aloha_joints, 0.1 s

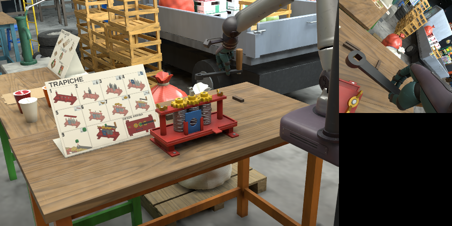R joints 12 23 35 104 116 -45 -111, 561 66 234, -4 -21 -98, 98 -21 1, 16, tips 15 31 124, 24 62 126, 6 62 125, -10 43 56, -22 42 51. Torso joints 740. Base. Camera -736 1049 707, 81 -44 -37, -49 -87 -5
[0.212, 0.405, 0.617, 1.817, 2.024, -0.784, -1.934, 0.17, 0.015, 0.031, 0.124, 0.024, 0.062, 0.126, 0.006, 0.062, 0.125, -0.010, 0.043, 0.056, -0.022, 0.042, 0.051, 0.740, 0.000, 0.000, 0.000]

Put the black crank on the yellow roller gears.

[0.185, 0.340, 0.699, 1.865, 2.071, -0.767, -1.995, 0.02, 0.018, 0.056, 0.114, 0.021, 0.047, 0.121, 0.005, 0.052, 0.121, -0.010, 0.044, 0.056, -0.022, 0.042, 0.051, 0.740, 0.000, 0.000, 0.000]
